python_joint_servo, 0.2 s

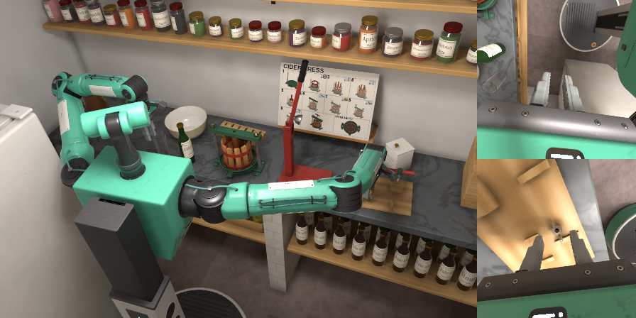R joints 97 75 -119 69 -80 70 -81, 533 -704 57, -1 -1 -100, -96 29 0, 42. L joints 115 35 -72 131 127 -99 4, 318 100 400, 0 -2 -100, -99 14 0, 21. Torso joints 708. Base. Camera -681 -702 1341, 67 31 -67, 32 -94 -11
right.servo_j([1.694, 1.315, -2.082, 1.213, -1.403, 1.219, -1.412])
right.gripper.move(0.042)
left.servo_j([2.002, 0.612, -1.251, 2.278, 2.215, -1.721, 0.071])
left.gripper.move(0.021)
torso.move(0.708)
base.move(0.000, 0.000, 0.000)

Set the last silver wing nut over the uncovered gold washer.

right.servo_j([1.648, 1.301, -2.085, 1.191, -1.384, 1.177, -1.399])
